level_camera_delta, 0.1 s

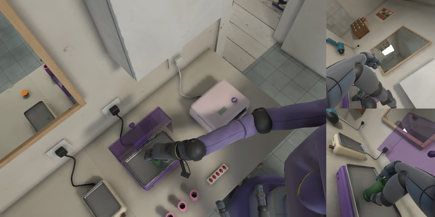R -109 1010 256, -27 96 6, -95 -28 17, 31, tips 16 12 106, 26 59 107, 7 59 107. L 129 683 73, -36 -13 92, 93 -1 36, 83, tips 17 11 104, 26 -92 107, 7 -92 107. Camera 2011, -7 91 42, 100 8 0

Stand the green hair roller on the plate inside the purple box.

R500485500500500500519t501493500i500512499m500512500 L500500500500500500500
